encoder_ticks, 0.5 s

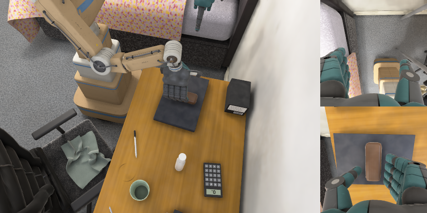R joints 37 21 80 20 -103 102, 637 -313 101, 20 -1 -98, -8 -100 0, 70, tips 0 -50 180, 43 46 184, 14 46 184, -14 46 184, -43 46 184. L joints 49 13 60 15 -107 98, 652 242 96, 0 0 -100, 0 -100 0, 156, tips 0 97 180, 43 -93 183, 14 -93 183, -14 -93 183, -43 -93 183. Torso joints 520. Camera 677 -910 1055, -11 45 -89, 97 24 0
2464,2283,2960,2273,876,3205,70,0,-50,180,43,46,184,14,46,184,-14,46,184,-43,46,184,2610,2199,2728,2220,836,3161,156,0,97,180,43,-93,183,14,-93,183,-14,-93,183,-43,-93,183,520

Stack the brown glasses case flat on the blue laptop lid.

2406,2403,3187,2486,844,3337,110,0,-69,181,43,66,184,14,66,184,-14,66,184,-43,66,184,2611,2199,2727,2220,837,3160,156,0,97,180,43,-93,183,14,-93,183,-14,-93,183,-43,-93,183,520
